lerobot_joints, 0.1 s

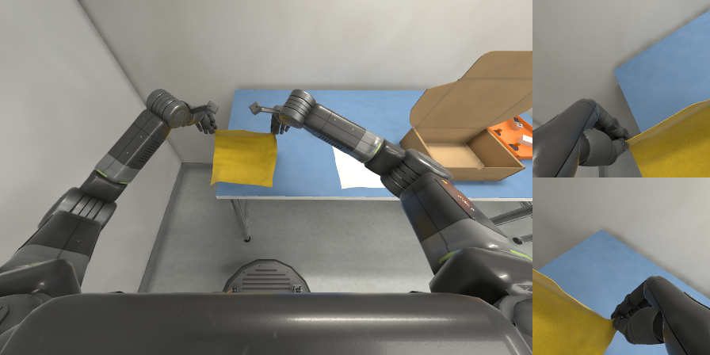R joints 66 22 -66 91 32 -74 64, 585 -29 919, 9 15 -98, 100 2 10, 0, tips 15 46 123, 21 54 126, 4 49 126, -12 47 122, -27 49 109. L joints 49 37 -40 97 36 -73 41, 586 196 920, 10 -15 -98, -99 0 -10, 0, tips 15 -49 122, 23 -52 126, 5 -46 124, -13 -47 121, -27 -49 109. Torso joints 294. Base. Head 0 54. Camera 84 1 1372, 55 0 -84, 0 -100 0
{"right_j1.pos": 65.6, "right_j2.pos": 21.8, "right_j3.pos": -66.0, "right_j4.pos": 91.1, "right_j5.pos": 31.6, "right_j6.pos": -74.3, "right_j7.pos": 63.8, "right_grip.pos": 0, "right_thumb_x.pos": 15.4, "right_thumb_y.pos": 46.3, "right_thumb_z.pos": 123.4, "right_index_x.pos": 21.2, "right_index_y.pos": 53.6, "right_index_z.pos": 126.4, "right_middle_x.pos": 4.0, "right_middle_y.pos": 48.7, "right_middle_z.pos": 126.3, "right_ring_x.pos": -12.3, "right_ring_y.pos": 47.1, "right_ring_z.pos": 121.9, "right_little_x.pos": -27.2, "right_little_y.pos": 48.7, "right_little_z.pos": 108.7, "left_j1.pos": 49.2, "left_j2.pos": 36.5, "left_j3.pos": -40.2, "left_j4.pos": 97.5, "left_j5.pos": 36.3, "left_j6.pos": -72.9, "left_j7.pos": 41.2, "left_grip.pos": 0, "left_thumb_x.pos": 14.5, "left_thumb_y.pos": -49.3, "left_thumb_z.pos": 122.4, "left_index_x.pos": 22.7, "left_index_y.pos": -52.2, "left_index_z.pos": 126.3, "left_middle_x.pos": 4.9, "left_middle_y.pos": -46.5, "left_middle_z.pos": 124.3, "left_ring_x.pos": -13.0, "left_ring_y.pos": -46.9, "left_ring_z.pos": 121.2, "left_little_x.pos": -27.3, "left_little_y.pos": -48.5, "left_little_z.pos": 109.4, "t1.pos": 294.5, "forward.pos": 0.0, "left.pos": 0.0, "turn_left.pos": 0.0, "pan.pos": 0.0, "tilt.pos": 54.3}

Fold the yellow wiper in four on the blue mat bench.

{"right_j1.pos": 65.5, "right_j2.pos": 21.9, "right_j3.pos": -66.0, "right_j4.pos": 90.4, "right_j5.pos": 31.1, "right_j6.pos": -73.7, "right_j7.pos": 63.7, "right_grip.pos": 0, "right_thumb_x.pos": 20.7, "right_thumb_y.pos": 84.2, "right_thumb_z.pos": 99.1, "right_index_x.pos": 19.0, "right_index_y.pos": 26.9, "right_index_z.pos": 112.9, "right_middle_x.pos": 5.3, "right_middle_y.pos": 34.6, "right_middle_z.pos": 117.8, "right_ring_x.pos": -12.3, "right_ring_y.pos": 47.1, "right_ring_z.pos": 121.9, "right_little_x.pos": -27.1, "right_little_y.pos": 48.6, "right_little_z.pos": 108.7, "left_j1.pos": 49.3, "left_j2.pos": 35.9, "left_j3.pos": -40.4, "left_j4.pos": 97.0, "left_j5.pos": 35.5, "left_j6.pos": -72.4, "left_j7.pos": 41.3, "left_grip.pos": 0, "left_thumb_x.pos": 20.6, "left_thumb_y.pos": -84.4, "left_thumb_z.pos": 98.9, "left_index_x.pos": 18.0, "left_index_y.pos": -26.1, "left_index_z.pos": 113.2, "left_middle_x.pos": 5.2, "left_middle_y.pos": -36.8, "left_middle_z.pos": 118.5, "left_ring_x.pos": -13.0, "left_ring_y.pos": -46.7, "left_ring_z.pos": 121.1, "left_little_x.pos": -27.2, "left_little_y.pos": -48.5, "left_little_z.pos": 109.4, "t1.pos": 294.5, "forward.pos": 0.0, "left.pos": 0.0, "turn_left.pos": 0.0, "pan.pos": 0.0, "tilt.pos": 54.2}
